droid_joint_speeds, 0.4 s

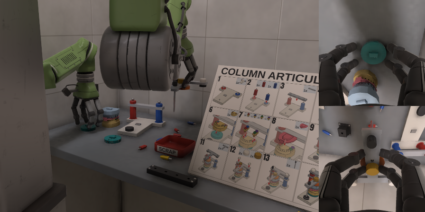R joints -6 -6 80 48 124 137 50, 577 -161 191, 25 -4 -97, 13 99 0, 22, tips 18 -18 146, 18 20 146, -18 19 146, -18 -18 146. L joints -4 3 48 54 131 133 17, 548 168 28, -1 0 -100, 46 89 -1, 54, tips 19 35 147, 18 -35 146, -18 -35 146, -18 35 146. Torso joints 748. Base. Camera -383 -356 364, 93 26 -25, 27 -96 1

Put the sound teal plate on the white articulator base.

[0.00, 0.01, -0.01, 0.00, 0.00, 0.00, 0.00, 0.95, 0.000, 0.000, 0.000, 0.000, 0.000, 0.000, 0.000, 0.000, 0.000, 0.000, 0.000, 0.000, 0.01, 0.08, -0.13, -0.03, 0.09, -0.13, 0.08, 0.57, 0.000, 0.000, 0.000, 0.000, 0.000, 0.000, 0.000, 0.000, 0.000, 0.000, 0.000, 0.000, 0.000, 0.000, 0.000, 0.000]
